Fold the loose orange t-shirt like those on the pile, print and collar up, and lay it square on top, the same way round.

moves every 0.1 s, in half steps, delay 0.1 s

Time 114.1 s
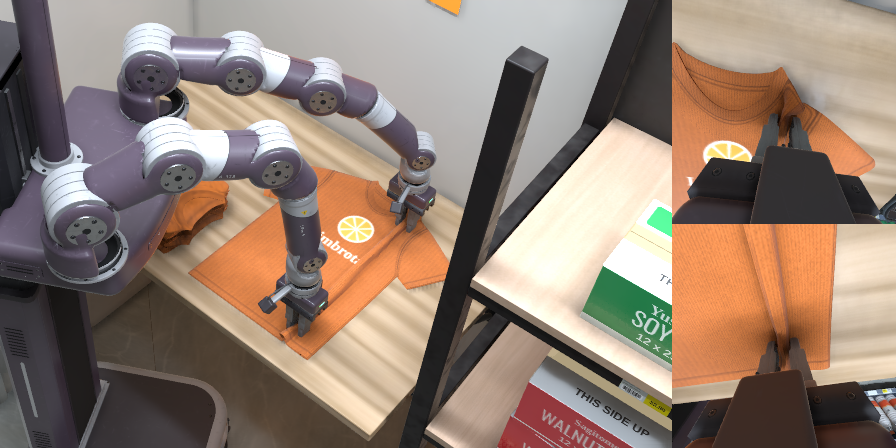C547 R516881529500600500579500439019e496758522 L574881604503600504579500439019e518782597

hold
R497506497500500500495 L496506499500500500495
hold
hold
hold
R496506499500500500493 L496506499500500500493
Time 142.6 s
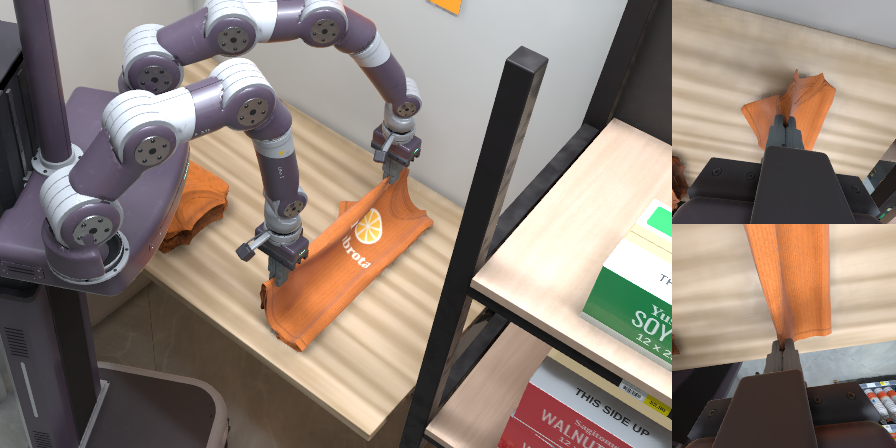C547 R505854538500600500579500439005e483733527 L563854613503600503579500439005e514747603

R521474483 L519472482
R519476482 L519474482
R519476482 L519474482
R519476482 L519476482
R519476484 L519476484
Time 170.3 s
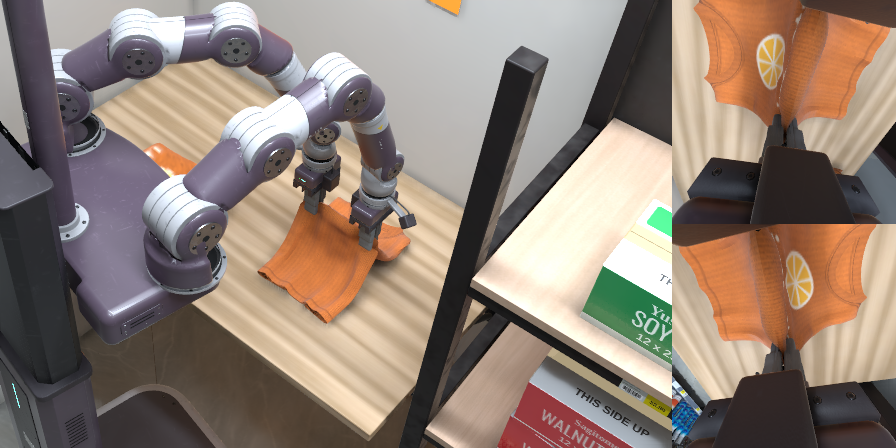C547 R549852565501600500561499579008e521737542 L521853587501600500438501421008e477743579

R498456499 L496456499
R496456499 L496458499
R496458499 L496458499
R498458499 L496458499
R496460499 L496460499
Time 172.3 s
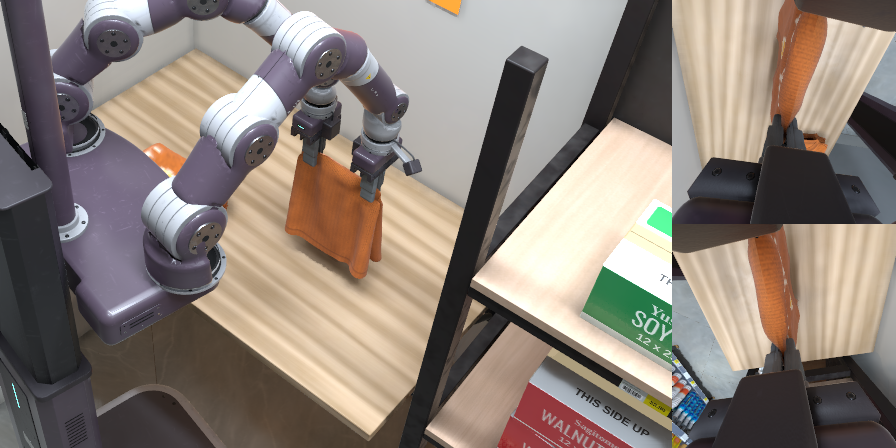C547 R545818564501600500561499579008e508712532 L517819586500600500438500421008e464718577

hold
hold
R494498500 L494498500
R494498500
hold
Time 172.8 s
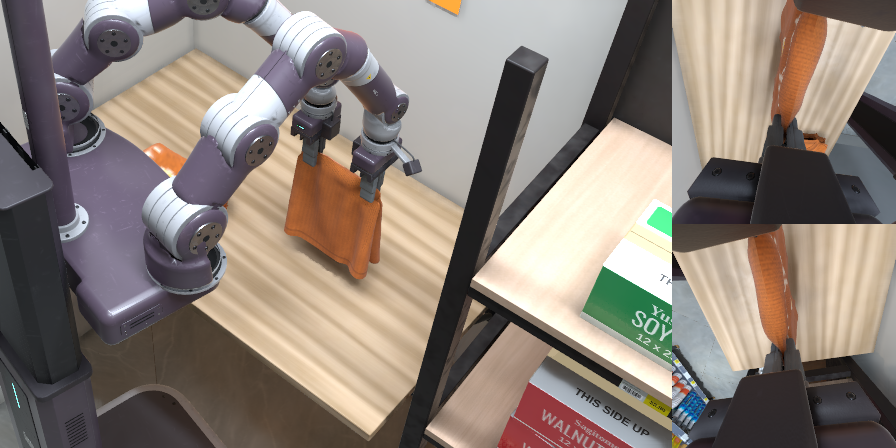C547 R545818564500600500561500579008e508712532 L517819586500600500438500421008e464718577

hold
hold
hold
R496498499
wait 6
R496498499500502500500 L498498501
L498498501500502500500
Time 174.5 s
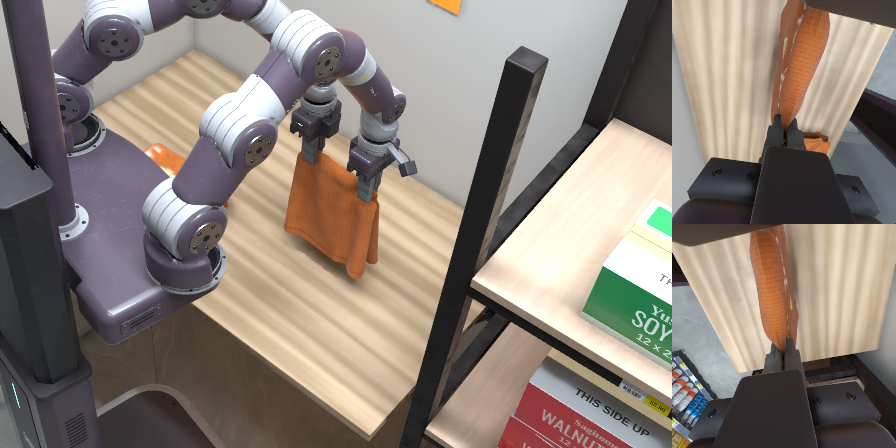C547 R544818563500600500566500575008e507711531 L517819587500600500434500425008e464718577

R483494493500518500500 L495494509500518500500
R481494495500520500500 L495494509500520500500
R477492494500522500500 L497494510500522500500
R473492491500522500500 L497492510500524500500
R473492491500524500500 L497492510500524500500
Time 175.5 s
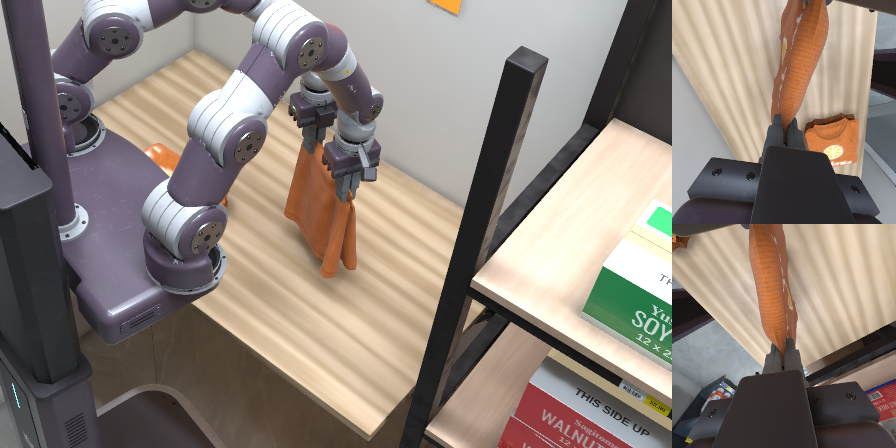C547 R532815559500600501590500543008e500705528 L517816592500600499410500457008e463717580

R464490495499530502500 L500490506500532500500
R464490496500530500500 L500490506500532500500
R464492496500532500500 L500492506499532498500
R463490498500532500500 L503490505499532498500
R463490498499532502500 L503490503500530500500
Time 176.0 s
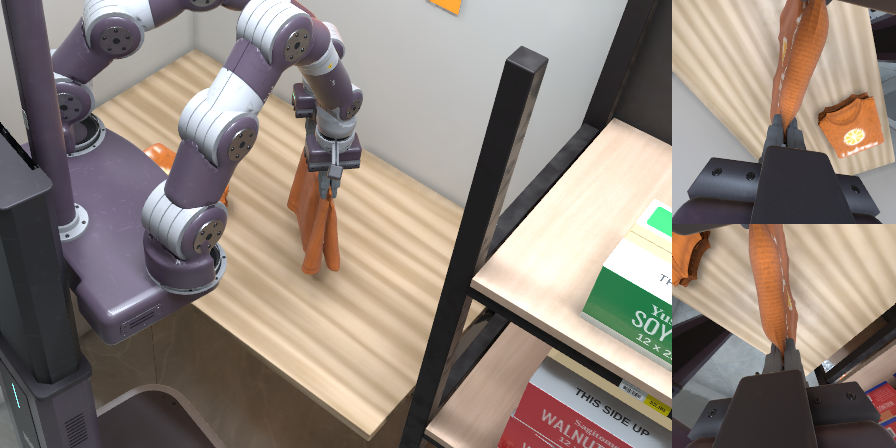C547 R524813558500600502598499519008e495702526 L518814594500600499402500481008e462717581

R465490501502530501500 L501490502500530500500
R465492501502530501500 L502492501500532500500
R464490503500530500500 L502490501498532499500
R464490503499530502500 L502490499498530499500
R467490506500530500500 L502492499500528500500
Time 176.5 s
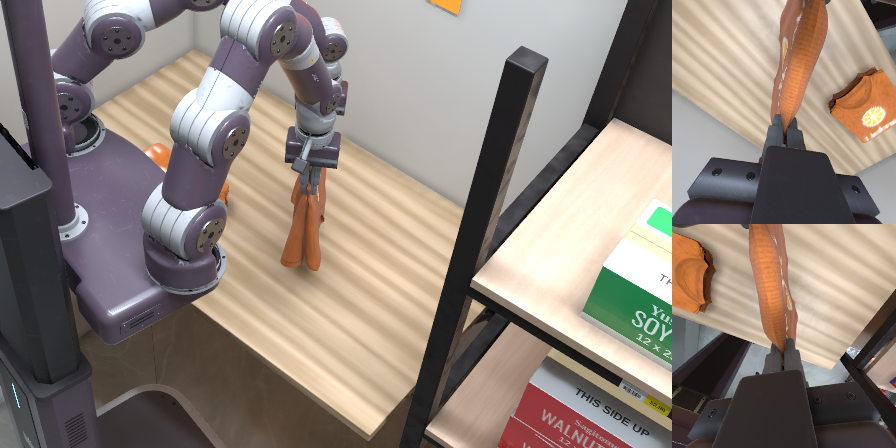C547 R515811559501600503600499491008e489699525 L519812594500600498400500509008e463717581

R468492504500528500500 L501492496500528500500
R468492504500526500500 L499492496500528500500
R469492506502526501500 L501492496498526499500
R473494507502524501500 L501492496498524499500
R476494506500522500500 L499494496500522500500
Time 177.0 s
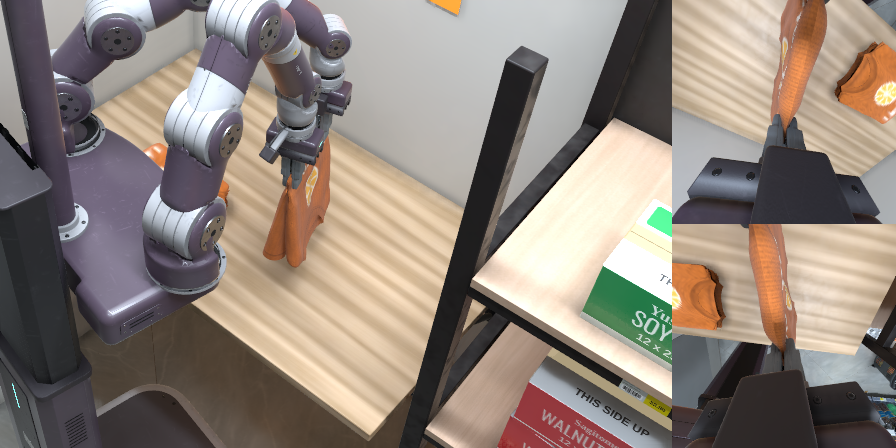C547 R507809560502600503593499464007e484697524 L520810594499600497407500536008e463717581

R478492506500520500500 L500494494500520500500
R478492506502518501500 L500494494500518500500
R480494505501516502500 L499494496500518500500
R482496504499514502500 L499494496500516500500
R486496505500512500500 L499494496500512500500
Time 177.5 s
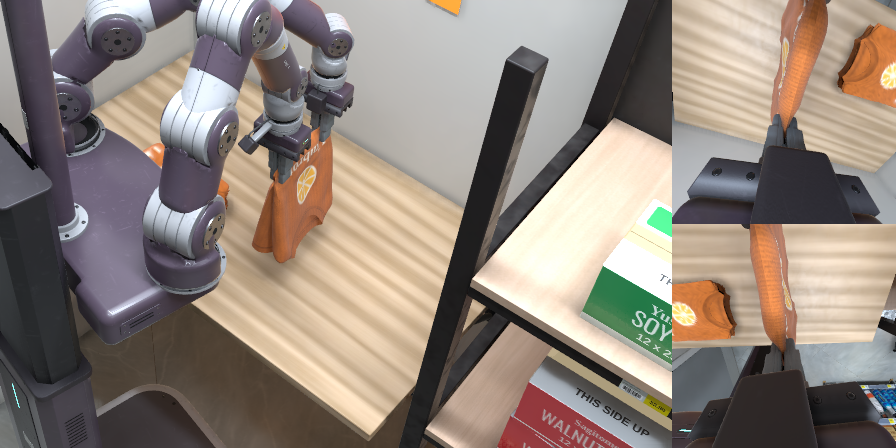C547 R501808562502600503586500448007e481696524 L520809593498600497415500552008e463717581

R489496503500510500500 L497496495500510500500
R491496502500508500500 L497496497
L497498497500504500500
L498498499
hold
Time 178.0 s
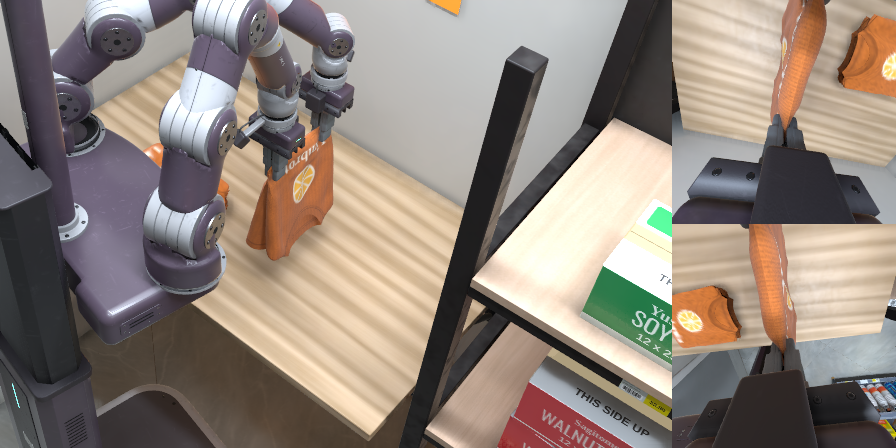C547 R499808563502600503581500442007e479696524 L520808592498600497419500558008e463717580

hold
R498498499500502500500
hold
hold
hold
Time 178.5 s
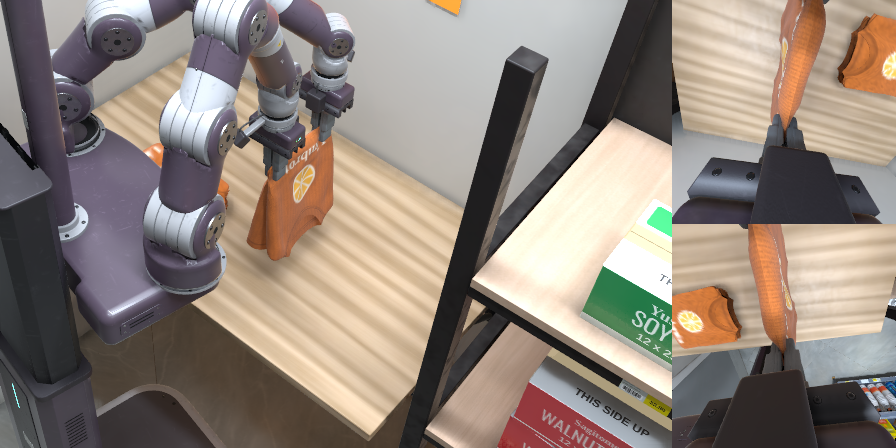C547 R499808563502600503581500441007e480696524 L520808592498600497419500559008e463717580

B498503500
B491512500
B481524500
R485496502501500498500 B473534500
B467542500
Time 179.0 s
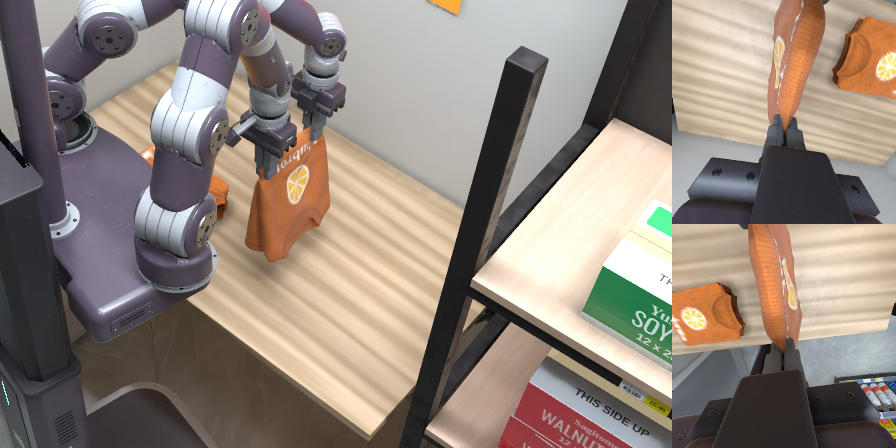C547 R493808564501600503581501441007e473696525 L514809594497600498419499559008e457717581

B464546500
B465545501
B468541501
B475532500
B484520500
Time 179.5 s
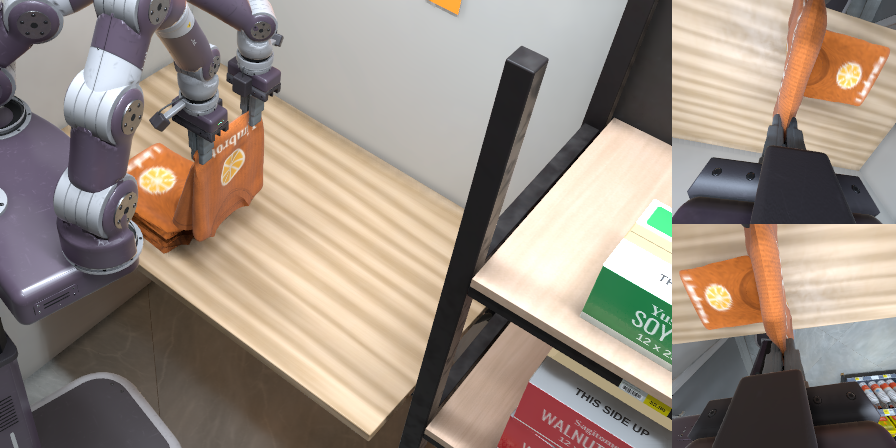C547 R462807571502600503581500442007e446696531 L484808600498600497419500558008e430717587

hold
hold
hold
R502500499
hold
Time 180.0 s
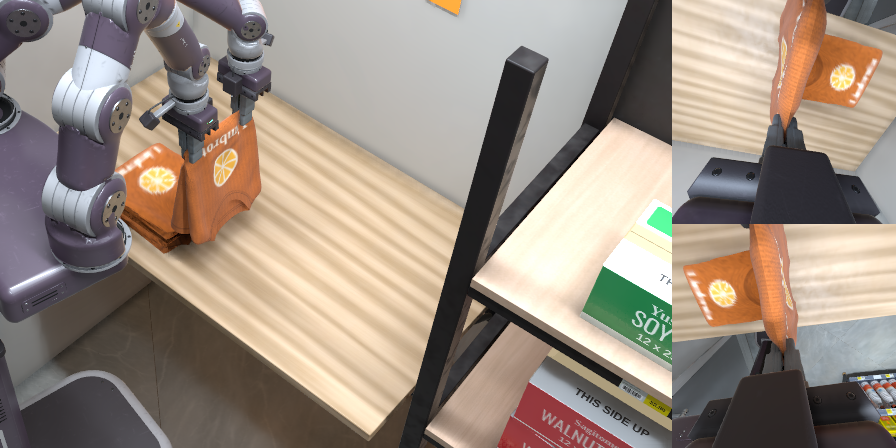C547 R460808571502600503581500441007e440696532 L481809601497600497419499558008e423717589

hold
L494496498
hold
hold
hold
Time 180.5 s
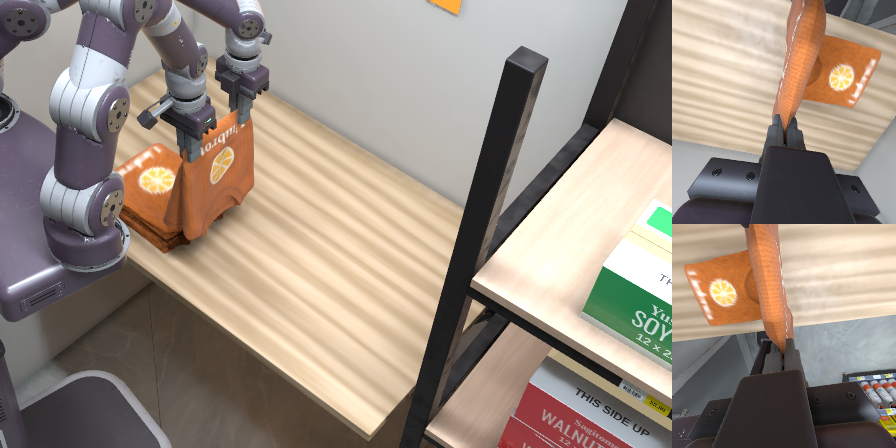C547 R459808571502600503581500442007e440696532 L480808601498600497419500558008e423717589

hold
hold
hold
hold
hold
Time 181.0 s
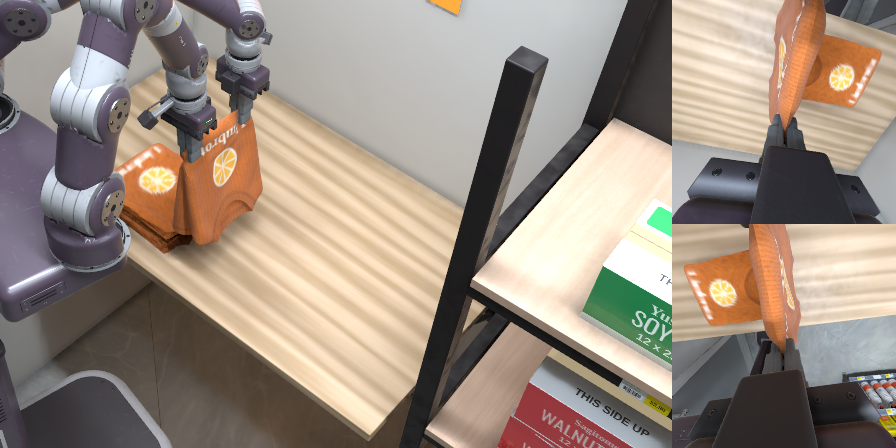C547 R459808571502600503581500442007e440696532 L480808601498600497419500558008e423717589

hold
hold
hold
hold
hold
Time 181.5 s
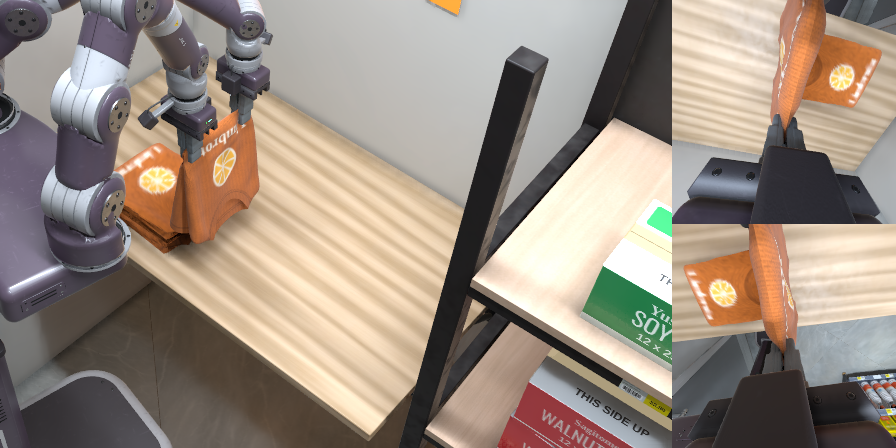C547 R459808571502600503581500442007e440696532 L480808601498600497419500558008e423717589

hold
hold
hold
hold
hold
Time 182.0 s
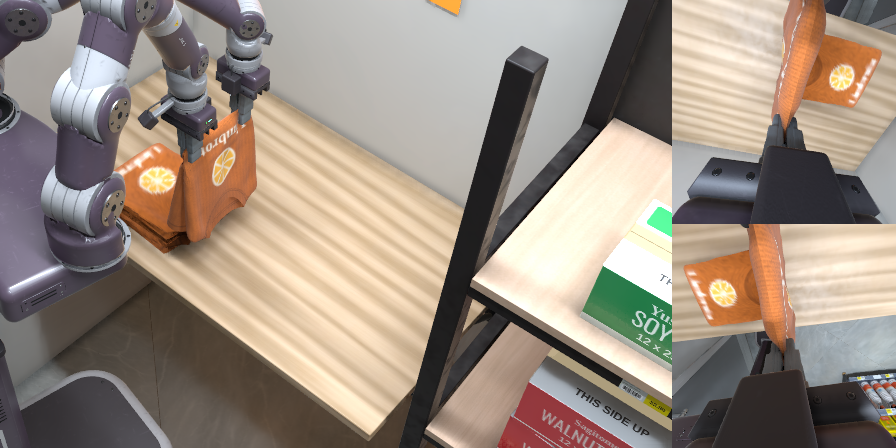C547 R459808571502600503581500442007e440696532 L480808601498600497419500558008e423717589

hold
hold
hold
hold
hold
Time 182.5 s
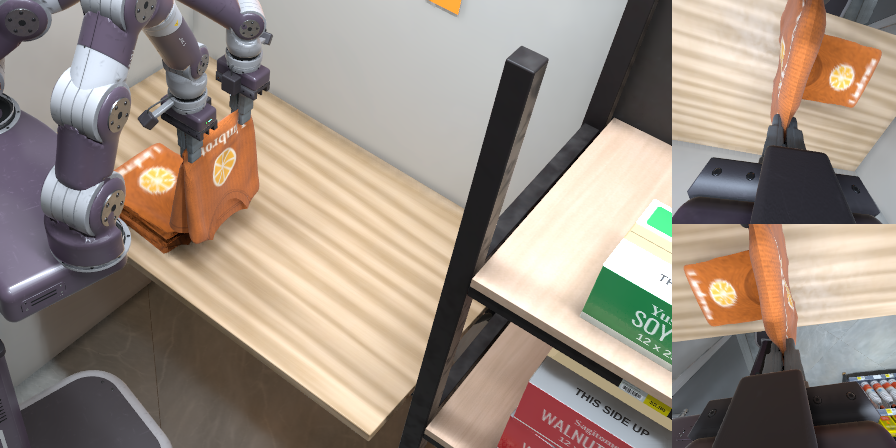C547 R459808571502600503581500442007e440696532 L480808601498600497419500558008e423717589

hold
hold
R493502504 L493502504
R489508510 L490506508
R487510511 L487510511
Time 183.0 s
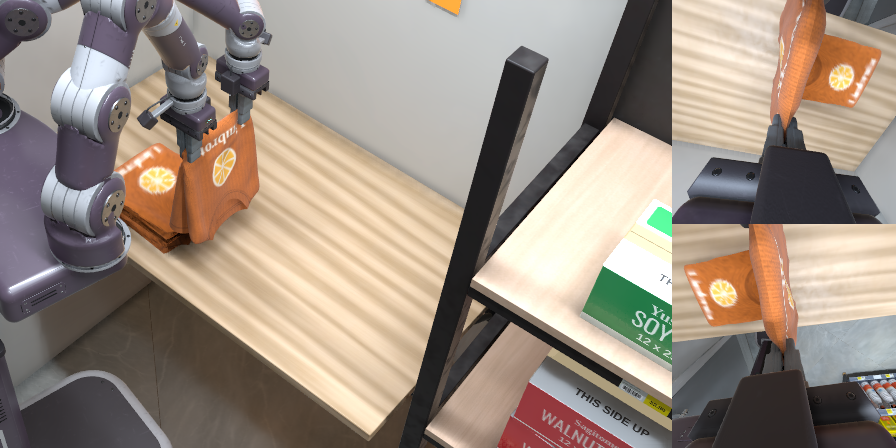C547 R459808572502600503581500442007e440696533 L480808601498600497419500558008e423717589

R486510513 L486510513
R486510513 L484510512
R484512512 L484510512
R484512512 L484512512
R484514512 L482512512
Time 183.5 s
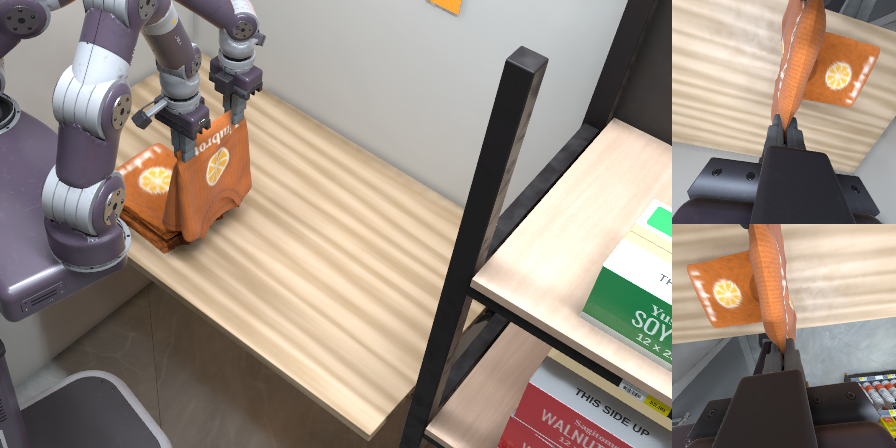C547 R455812576502600503581500441007e439698537 L477812605498600497419500558008e422717591

R482514512 L482514514
R480514513 L480514513
R480516513 L480516513
R477518515 L477516515
R477518515 L477518517
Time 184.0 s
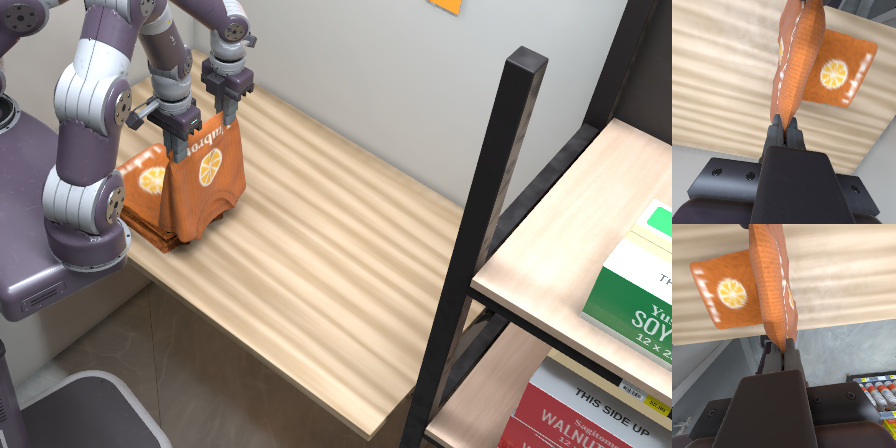C547 R451816579502600503581500442007e438701542 L472816608498600497419500558008e421717593

R476518514 L475518516
R476520514 L476520514
R475520516502500499500 L475518516499500502500
R475520516 L473520516
R473522516 L473520516
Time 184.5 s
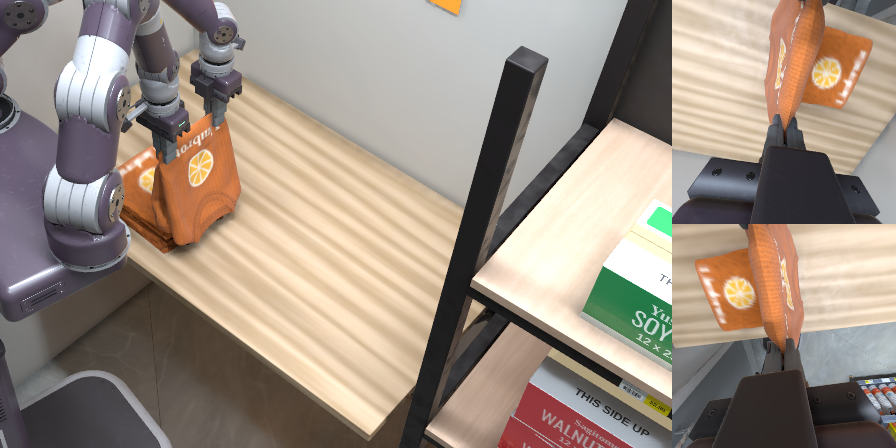C547 R445821584503600504581500442007e436704548 L466822613497600497419500558008e420718596

R473522516 L475520516
R473522516 L473522516498502499500
R474522514 L473522516
R476522514 L475522516
R476522514 L476522514
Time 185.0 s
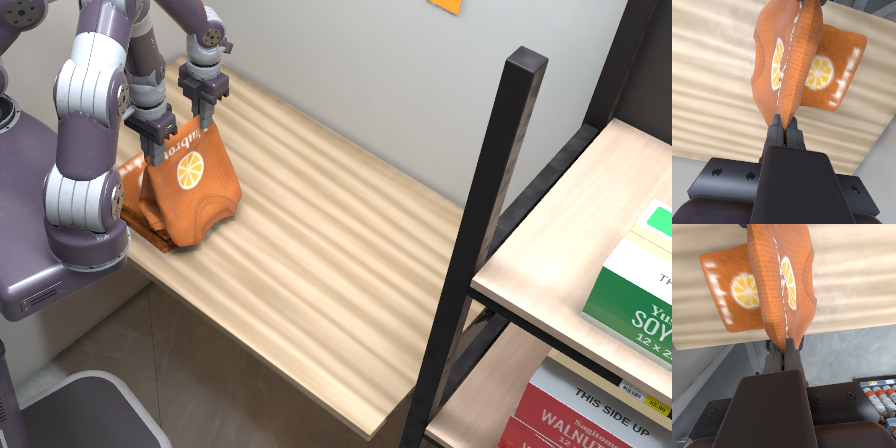C547 R438828589503600504581500442007e433709555 L459828618497600496419501559008e419719600

R476522514 L476522514
R476522514 L476520514
R477522515 L476522514
R477522515 L476524514
R476524514 L477524517
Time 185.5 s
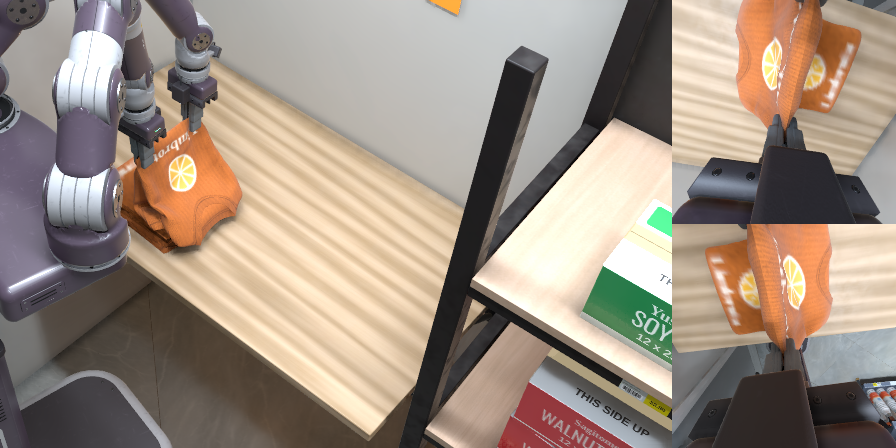C547 R432834593503600504581500442007e429715560 L453835622497600495419500559008e418722604

R476526514 L475524516
R476526514502502499500 L476524514
R476526514 L476524514
R476524514 L477524515
R476524514 L476524514
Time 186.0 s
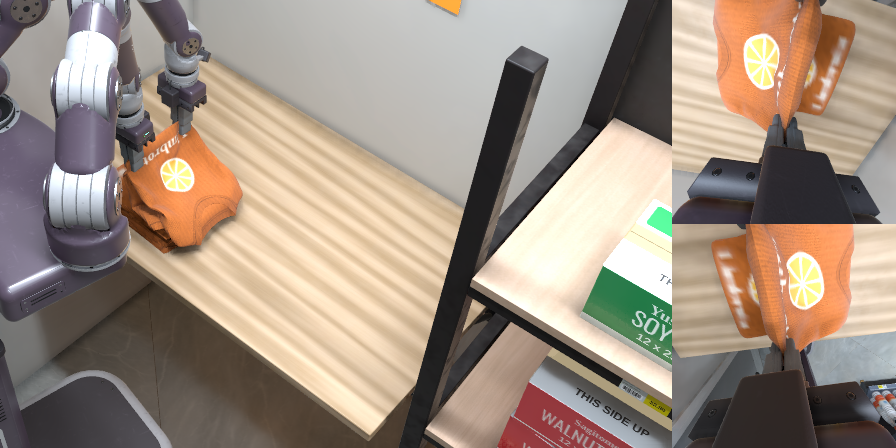C547 R426841598504600504581500441007e425721566 L447841627497600495419500559008e418725609

R478526513 L476524514
R478526513 L478524513
R478524513 L480524513
R480522511 L480522513
R480522511 L480522511
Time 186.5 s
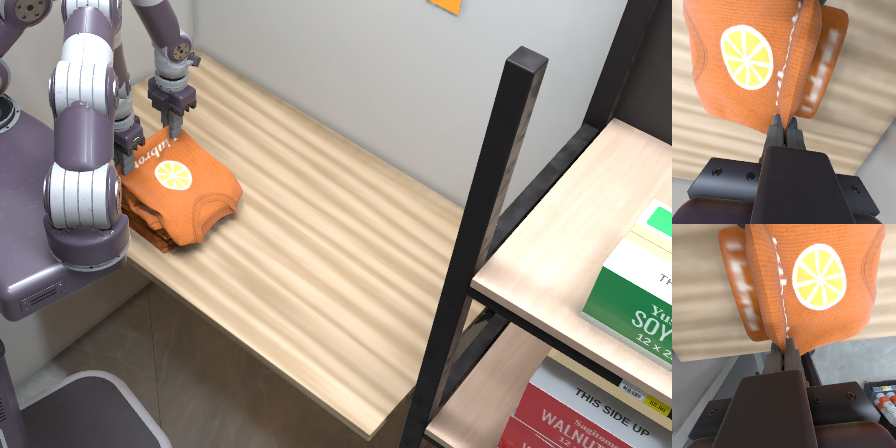C547 R420848602504600504581500441007e421728570 L442848631497600495419500559008e417730614

R483520510 L481520509
R483520508 L483520510
R486518507 L485518508
R486518507 L486516507
R488516507 L486514507
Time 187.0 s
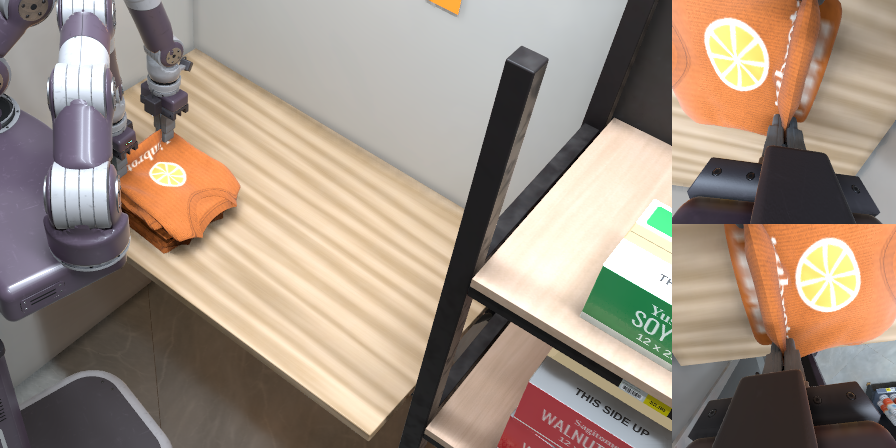C547 R416854605503600504581500441007e417734573 L437854634497600495419500559008e416734618

R488516507500500500500 L488514507
R488514507 L488516505
R488514505 L488514505
R488512505 L488514505
R491512504 L491510504
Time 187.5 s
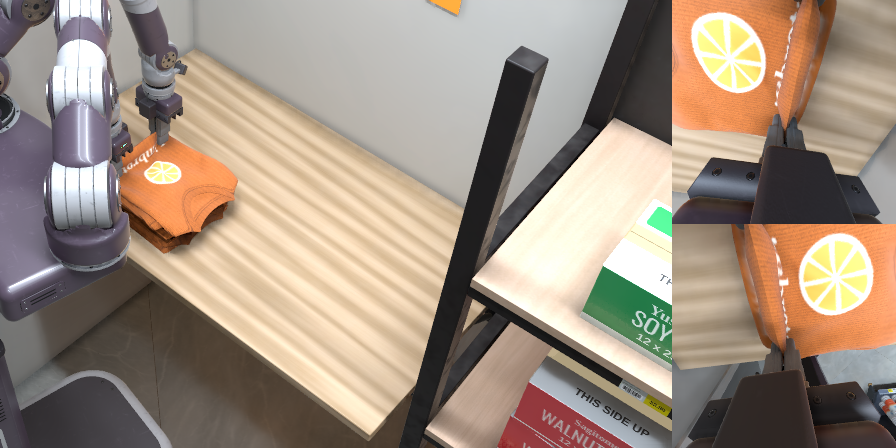C547 R413858608504600504581499441007e415739575 L434859637497600496419500559008e416737621

L494506500
hold
hold
L501498498
hold
hold
